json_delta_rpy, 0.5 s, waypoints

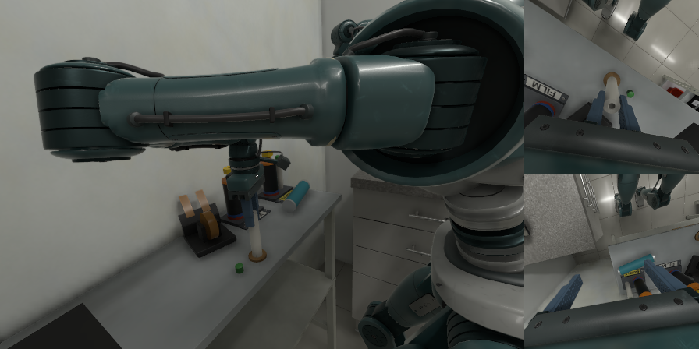R 304 -284 317, 0 0 -100, 0 100 0, 110. L 372 137 107, 1 -1 -100, -33 94 -1, 24. Base. Camera 15 519 385, 60 -74 -31, -79 -60 -11

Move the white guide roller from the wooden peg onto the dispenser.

{"right": {"position": {"x": 0.0, "y": 0.1, "z": 0.0}}, "left": {"position": {"x": 12.9, "y": -13.8, "z": 91.8}, "rotation": {"roll": 0.2, "pitch": 0.2, "yaw": 2.9}, "grip": 0.17}, "base": {"forward": -0.1, "left": 0.1, "turn_left": 0.0}}
